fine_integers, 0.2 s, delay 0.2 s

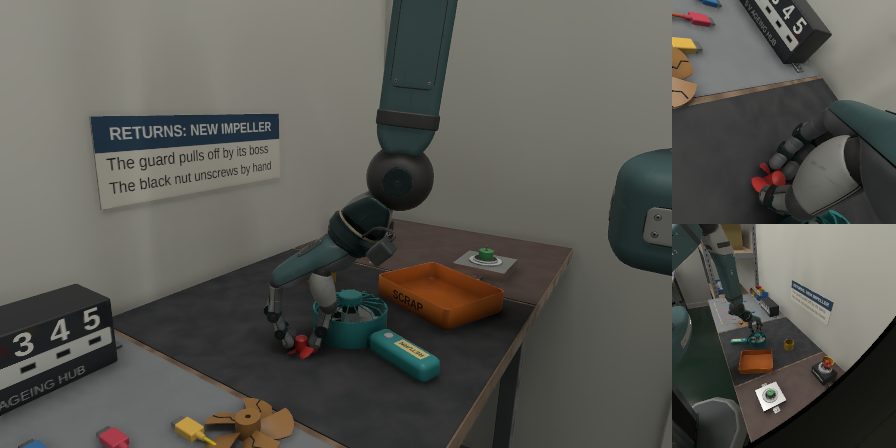R 446 243 825, 0 0 -100, 86 50 0, 17, tips 15 31 124, 21 63 125, 4 63 125. Camera 63 601 1111, 65 -71 -25, -74 -68 1
44587,24331,82469,-15662,-27195,19,1722,1487,3082,12422,2133,6310,12523,449,6300,12497

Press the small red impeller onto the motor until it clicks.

44585,24329,82466,-15636,-27198,11,658,1499,3458,12425,2132,5624,12524,450,5764,12495
